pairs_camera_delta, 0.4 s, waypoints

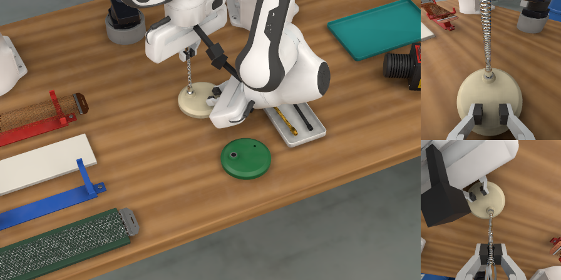R -50 -192 1544, 1 66 76, -76 50 -42, 7. L 11 -103 1617, -80 9 60, 37 -71 60, 22. Camera 1188, -2 -65 -76

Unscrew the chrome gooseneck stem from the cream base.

R: position x=+1 y=+1 z=-1 rotation rx=-0.5 ry=-32.5 rz=-37.5 grip=-7 | L: position x=+0 y=+2 z=+4 rotation rx=-0.4 ry=+1.0 rz=-0.4
